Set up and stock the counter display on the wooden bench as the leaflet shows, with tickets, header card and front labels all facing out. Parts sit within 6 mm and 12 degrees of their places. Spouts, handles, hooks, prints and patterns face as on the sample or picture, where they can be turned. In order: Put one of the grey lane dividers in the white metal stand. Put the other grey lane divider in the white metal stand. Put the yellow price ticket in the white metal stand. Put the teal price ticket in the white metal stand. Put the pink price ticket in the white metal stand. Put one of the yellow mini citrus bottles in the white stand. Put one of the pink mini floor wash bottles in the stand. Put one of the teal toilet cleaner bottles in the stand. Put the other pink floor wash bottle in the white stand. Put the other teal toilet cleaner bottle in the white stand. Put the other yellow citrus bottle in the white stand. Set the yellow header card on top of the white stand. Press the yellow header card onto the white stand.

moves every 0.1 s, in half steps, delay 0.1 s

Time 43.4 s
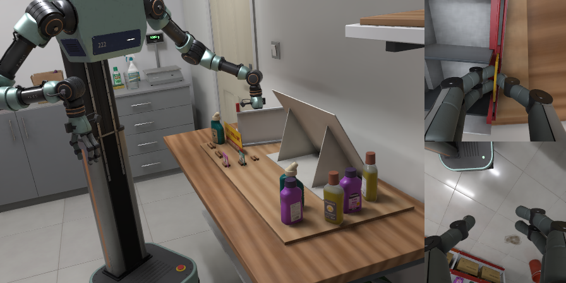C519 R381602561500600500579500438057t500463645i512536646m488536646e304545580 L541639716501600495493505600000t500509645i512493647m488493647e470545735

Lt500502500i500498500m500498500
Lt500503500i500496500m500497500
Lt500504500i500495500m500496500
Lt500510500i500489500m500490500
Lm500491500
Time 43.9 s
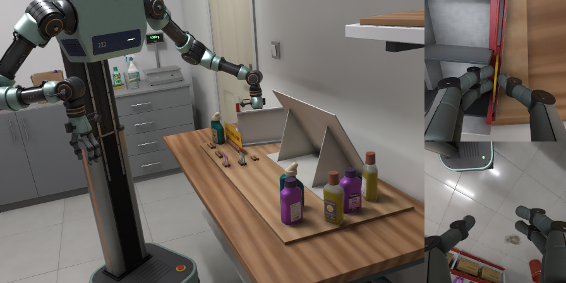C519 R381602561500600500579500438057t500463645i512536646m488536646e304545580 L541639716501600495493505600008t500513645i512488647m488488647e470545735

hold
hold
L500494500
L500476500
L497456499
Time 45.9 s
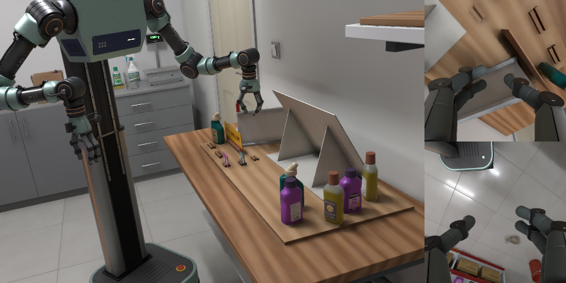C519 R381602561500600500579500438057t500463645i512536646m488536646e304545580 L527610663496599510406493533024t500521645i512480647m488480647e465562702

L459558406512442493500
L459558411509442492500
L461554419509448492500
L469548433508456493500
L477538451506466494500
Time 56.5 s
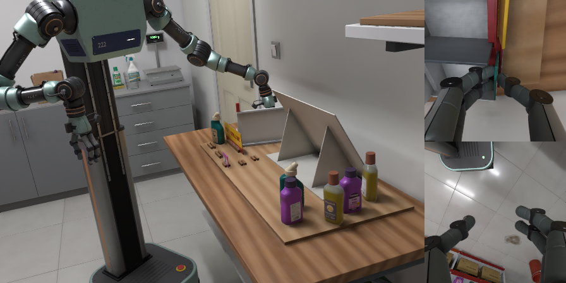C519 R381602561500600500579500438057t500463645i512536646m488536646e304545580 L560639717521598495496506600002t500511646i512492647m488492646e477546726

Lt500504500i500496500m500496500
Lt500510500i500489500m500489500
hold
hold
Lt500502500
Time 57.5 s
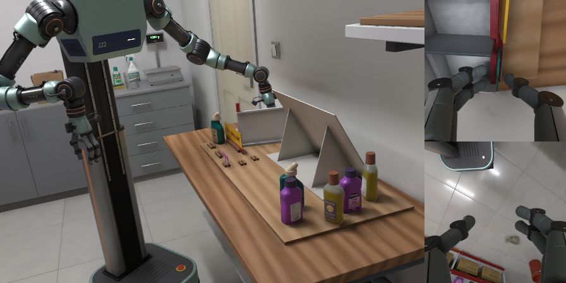C519 R381602561500600500579500438057t500463645i512536646m488536646e304545579 L560631717521598495496506600024t500521646i512480646m488480646e476543733

L484412479497484504500
L471406461498472508500
L457404444497460511500
L448410433495452512500
L441426423495446512500
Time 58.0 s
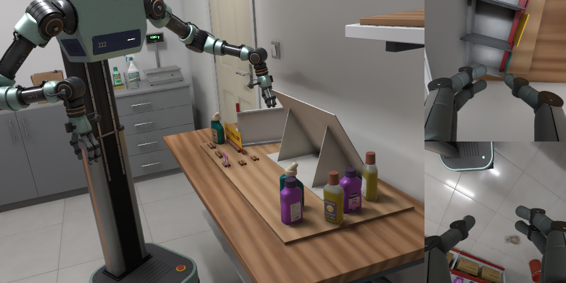C519 R381602561500600500579500438057t500463645i512536646m488536646e304545580 L552608706516599498469507595024t500521646i512480646m488480646e476531745

L435442413493442513500
L432466403492440511500
L430486397492440509500
L431504399493444508500
L431516401495444507500
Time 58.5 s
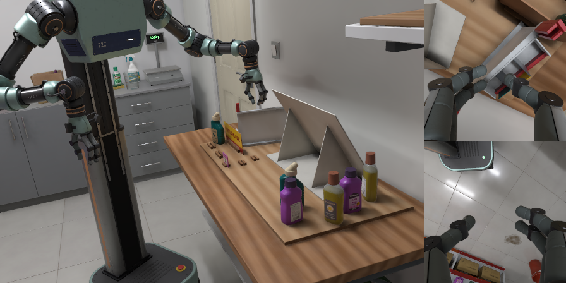C519 R381602561500600500579500438057t500463645i512536646m488536646e304545580 L534601681508600498425507566024t500521646i512480646m488480646e472543737

L429528402495444507500
L429534407497444506500
L428542409498444505500
L428548412498444505500
L427556415500446504500
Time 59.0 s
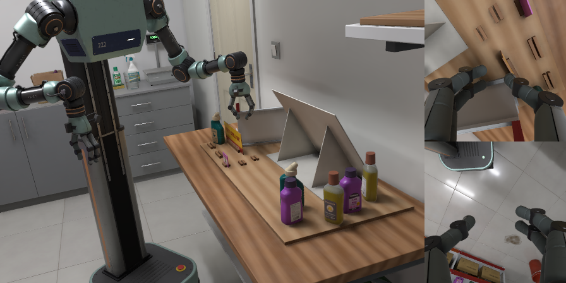C519 R381602561500600500579500438057t500463645i512536646m488536646e304545580 L516611656503600498402503519024t500521646i512480646m488480646e455564709

L428558421500448504500
L431558426501450502500
L440554435501454502500
L453544449501464502500
L465538462501474502500
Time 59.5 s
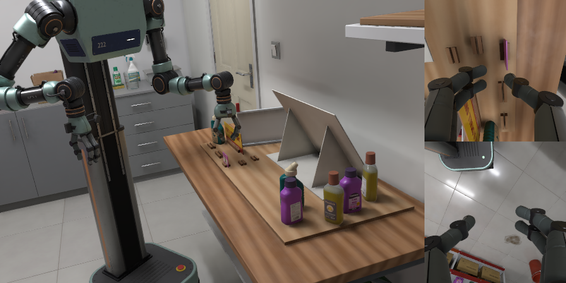C519 R381602561500600500579500438057t500463645i512536646m488536646e304545580 L499626637500600500403500477024t500521646i512480646m488480646e437569686

L480532481500486500500
L494526497
L497516504
hold
hold
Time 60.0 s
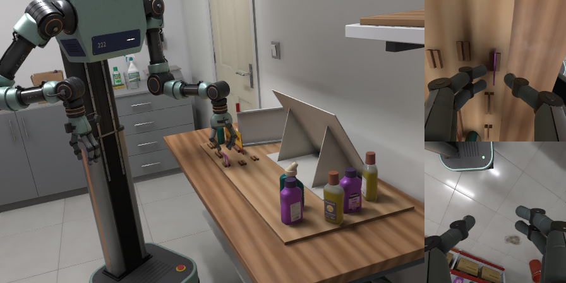C519 R381602561500600500579500438057t500463645i512536646m488536646e304545580 L497632634500600500404500471024t500521646i512480646m488480646e434569684

hold
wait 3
L502498503
hold
hold
hold
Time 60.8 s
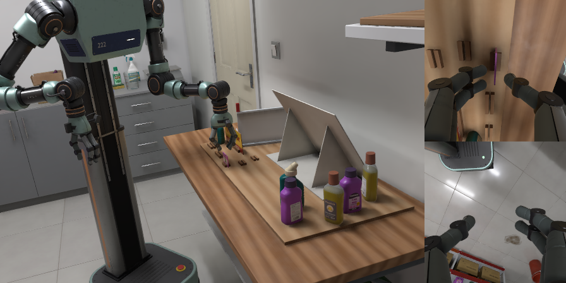C519 R381602561500600500579500438057t500463645i512536646m488536646e304545579 L497632635500600500404500471024t500521646i512480646m488480646e435569684

L498518501
L498534501
L499538503500498500500
L501532502
L499528503
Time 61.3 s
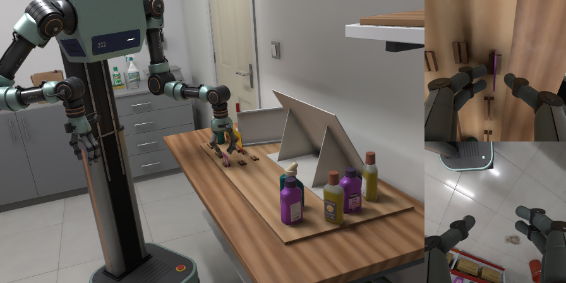C519 R381602561500600500579500438057t500463645i512536646m488536646e304545579 L497638635500600500404500470024t500521646i512480646m488480646e436569684

L498518501
L498510501
hold
hold
hold
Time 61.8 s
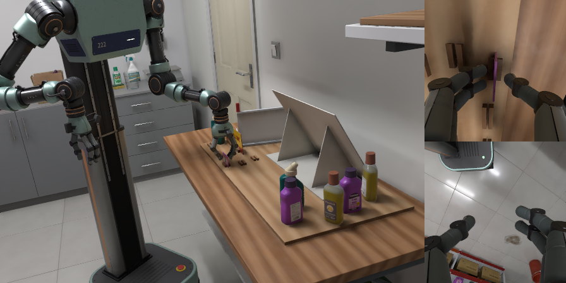C519 R381602561500600500579500438057t500463645i512536646m488536646e304545579 L497642634500600500405500470024t500521646i512480646m488480646e436569683

L499498503t500495500i500505500m500504500
hold
Lt500495500i500505500m500504500
Lt500495500i500505500m500504500
Lt500495500i500505500m500504500
Lt500495500i500505500m500504500
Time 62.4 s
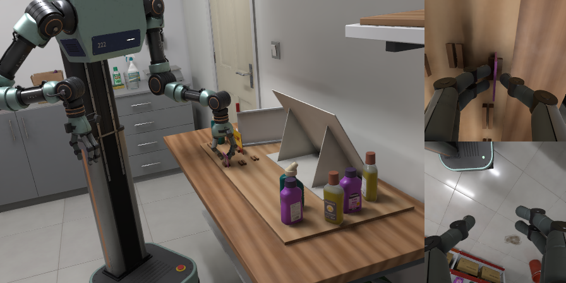C519 R381602561500600500579500438057t500463645i512536646m488536646e304545579 L497642634500600500404500470010t500513646i512487647m488486646e436569684

Lt500495500i500505500m500505500
Lt500495500i500505500m500505500
Lt500495500i500505500m500505500
Lt500499500i500501500m500505500
Lt500497498i500503498m500501499
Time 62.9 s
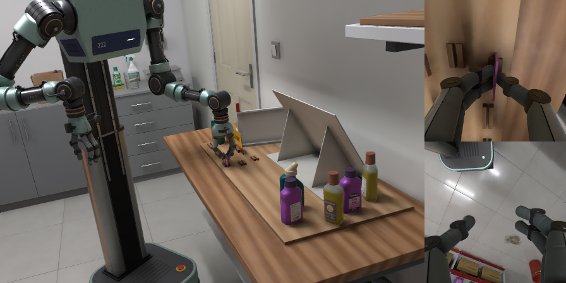C519 R381602561500600500579500438057t500463645i512536646m488536646e304545580 L497642634500600500405500470000t500509646i512492647m488491647e436569684

Lt500494497i500505498m500503498
Lt500490495i500507497m500505497
hold
L499490503i500507497m500506498
L499476503
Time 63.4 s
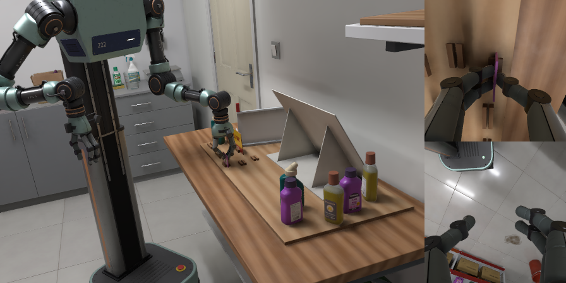C519 R381602561500600500579500438057t500463645i512536646m488536646e304545580 L497641635500600500405500470000t500508645i512492647m488492646e436569684

L498462501
L498452501
L506442510498504501500
L518434524499514503500
L531430542500524504500
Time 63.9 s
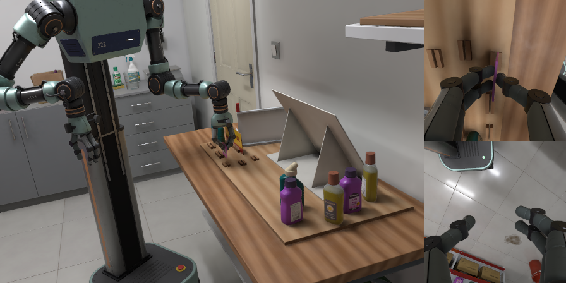C519 R381602561500600500579500438057t500463645i512536646m488536646e304545579 L498628637500600500403500475000t500508645i512492647m488491647e436569686

L545424560498534505500
L554422571497540506500
L556424574495542507500
L556424579495544507500
L557426581495546507500
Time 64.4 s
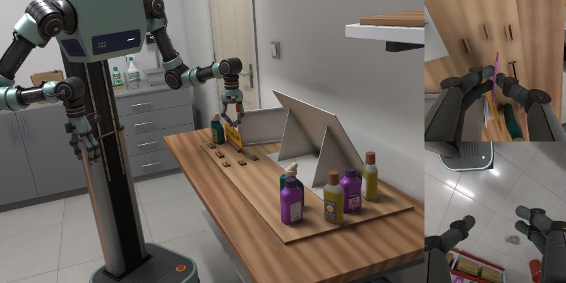C519 R381602561500600500579500438057t500463645i512536646m488536646e304545579 L512608654494600498401494510000t500508645i512492647m488491647e457564707

L556432583494548506500
L555440586491550505500
L555448593491556505500
L552460597492560502500
L546478603492564498500
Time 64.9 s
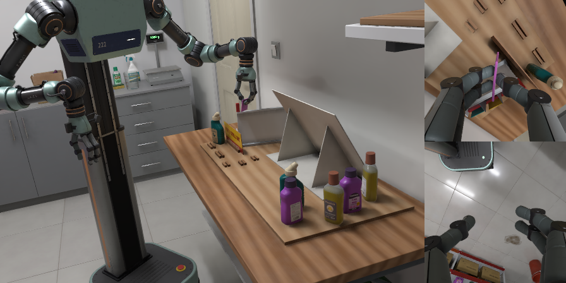C519 R381602561500600500579500438057t500463645i512536646m488536646e304545579 L527594678489599496418493556000t500508645i512492647m488491647e476541735

L536500606491568496500
L520526606493570492500
L503550599493566488500
L485568587494556485500
L470580574497548483500
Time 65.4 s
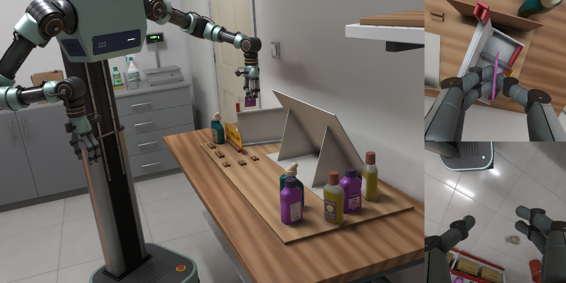C519 R381602561500600500579500438057t500463645i512536646m488536646e304545579 L531603704494600495463502593000t500508645i512492647m488491647e479513753

L464586562499540482500
L461586554499534482500
L466576542498526485500
L472564532500520488500
L480552518501514493500
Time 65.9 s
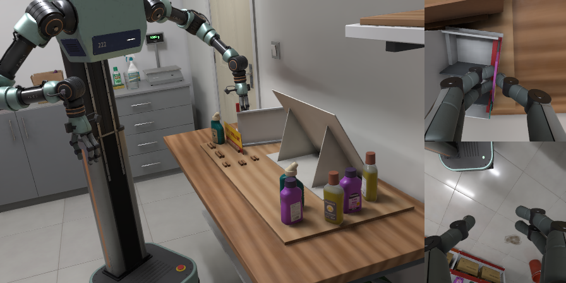C519 R381602561500600500579500438057t500463645i512536646m488536646e304545579 L523624717506600494491506599000t500508645i512492647m488491647e470516758

L492542502t500492497m500507497
L498534492
L500528488
L500518491
hold
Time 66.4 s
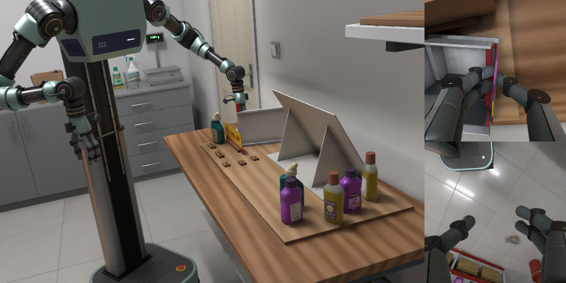C519 R381602561500600500579500438057t500463645i512536646m488536646e304545579 L522633716507600494494506600000t500508645i512492647m488492646e462530754

L497500499
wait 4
L499498498
hold
hold
hold
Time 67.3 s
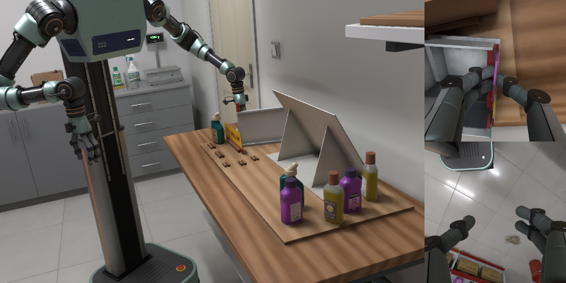C519 R381602561500600500579500438057t500463645i512536646m488536646e304545580 L522633716507600494494506600000t500508645i512492647m488492646e462531754

L499500498
L499504494501496497500
L499506494503494496500
L499506494502496499500
L498506497
L499508498
